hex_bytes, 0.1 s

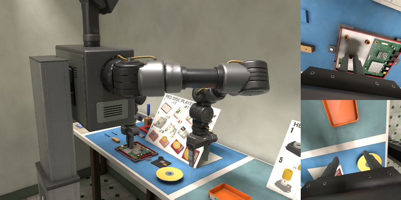R 203 521 1011, 0 100 0, -78 0 -62, 76. L -106 599 1330, 0 100 0, 62 0 -79, 15. Base. Camera 622, 0 25 97, 100 -1 0

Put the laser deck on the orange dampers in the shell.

8008008008008008004FA80C83A7598007FF862C46800800800
